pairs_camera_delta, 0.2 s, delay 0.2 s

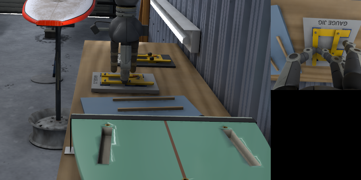R -33 -46 1353, -4 95 30, -6 -30 95, 0, tips 0 -11 175, 30 95 176, 0 8 178, -30 95 176. Camera 414, 5 -95 -30

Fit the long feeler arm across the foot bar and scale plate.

position x=+0 y=+1 z=+0 grip=+12 thumb thumb_x=+0 thumb_y=-8 thumb_z=+1 index index_x=+0 index_y=+28 index_z=-18 middle middle_x=+0 middle_y=+8 middle_z=+1 ring ring_x=+0 ring_y=+27 ring_z=-17
